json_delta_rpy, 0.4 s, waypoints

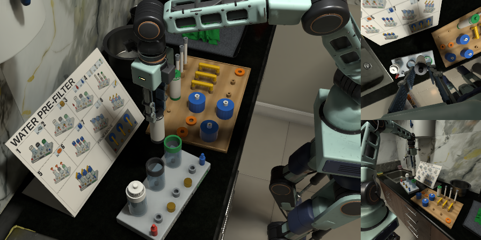R 557 179 292, 0 -2 -100, -32 -95 2, 38. Base. Camera 370 883 1082, 11 -65 -75, -98 -17 0

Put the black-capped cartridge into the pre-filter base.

{"arm": {"position": {"x": -4.9, "y": 63.2, "z": -19.5}, "rotation": {"roll": 0.5, "pitch": 0.0, "yaw": -0.7}, "grip": 0.22}}
